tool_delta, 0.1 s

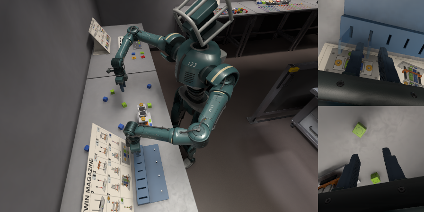R -271 749 862, 1 100 1, 7 -1 100, 40. L -133 810 401, 1 100 0, 17 0 -98, 26. Base. Camera 919, -1 74 67, 100 1 0

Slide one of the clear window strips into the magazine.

L500500500500500500474 B500500500
